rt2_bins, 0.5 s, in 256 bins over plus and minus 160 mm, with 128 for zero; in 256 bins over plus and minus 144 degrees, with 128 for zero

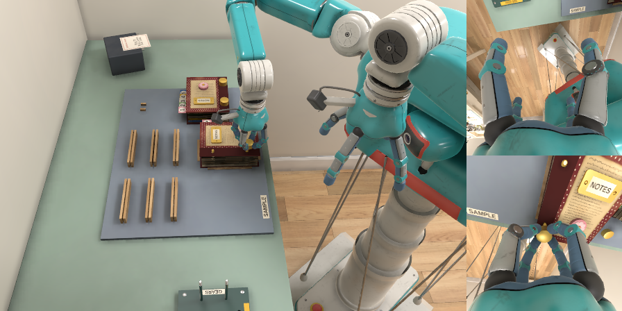R 265 -365 94, 1 0 -100, -92 -38 0, 18, tips 0 -15 123, 15 0 122, 0 16 123, -16 0 123. L 352 -36 396, 0 0 -100, 0 -100 0, 126, tips 0 73 123, 73 0 123, 0 -73 123, -73 0 123. Base. Camera 797 151 883, -45 -48 -75, -76 65 3

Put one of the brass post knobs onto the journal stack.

0 129 127 126 128 128 128 249 128 128 128 128 128 128 128 128 128 128 128 128 128 128 128 128 128 128 0 128 128 128 128 128 128 128 128 128 128 128 128 128 128 128
